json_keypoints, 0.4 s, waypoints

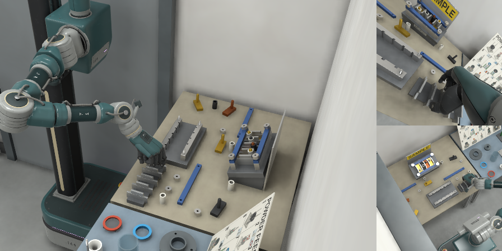R 446 -271 68, 0 0 -100, 100 0 0, 36, tips 15 12 125, 15 82 125, 6 44 74, -10 40 66, -21 39 60. Base. Camera 909 -1338 1170, -24 74 -63, 94 34 5
{"arm": {"points": [445.1, -270.8, 187.6, 417.6, -270.9, 67.5, 473.6, -270.9, 67.8], "thumb": [15.2, 11.7, 124.7], "index": [15.4, 81.8, 125.4], "middle": [6.2, 43.5, 74.3], "ring": [-9.8, 40.1, 66.3], "little": [-21.5, 39.1, 60.1]}, "base": [0.0, 0.0, 0.000]}

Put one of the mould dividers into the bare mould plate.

{"arm": {"points": [444.6, -270.6, 167.0, 417.9, -270.7, 46.7, 473.8, -270.6, 47.3], "thumb": [15.1, 12.0, 124.7], "index": [15.2, 81.3, 125.4], "middle": [6.2, 44.2, 74.5], "ring": [-10.7, 40.1, 65.9], "little": [-21.2, 39.0, 60.3]}, "base": [0.0, -0.2, 0.000]}
